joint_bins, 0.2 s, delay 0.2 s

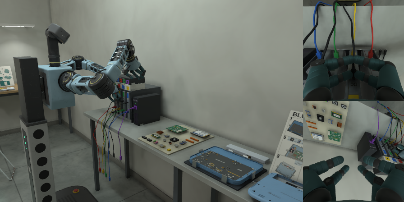R joints 138 90 -100 122 103 -91 -74, 415 -333 1123, 50 18 -85, -34 94 0, 36, tips 19 -26 111, 19 26 111, -19 18 131, -19 -19 131. L joints 105 26 -110 103 90 -72 -15, 477 59 892, 20 0 -98, 1 100 0, 0, tips 19 5 108, 19 -5 108, -19 -9 108, -19 9 108. Torso joints 633. Base. Camera -377 -1464 1324, 60 76 -24, 78 -62 -1

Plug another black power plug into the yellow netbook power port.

128 128 128 128 128 128 128 83 128 128 128 128 128 128 128 128 128 128 128 128 127 129 130 128 127 127 127 0 128 128 128 128 128 128 128 128 128 128 128 128 128 128 128 128
